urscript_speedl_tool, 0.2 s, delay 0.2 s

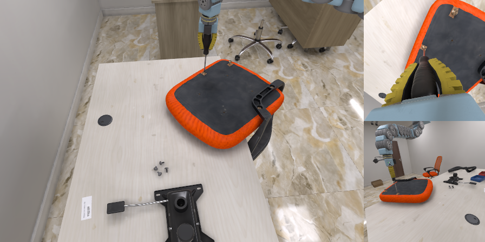R 107 619 944, 0 100 0, 99 1 -15, 17. Base. Camera 854, -1 78 63, 100 2 0

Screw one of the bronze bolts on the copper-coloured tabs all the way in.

speedl(in_tool([0.000, 0.001, 0.012, 0.00, 0.00, 0.09]), a=5)
rq_move(243)
set_base([0.000, 0.000, 0.00])
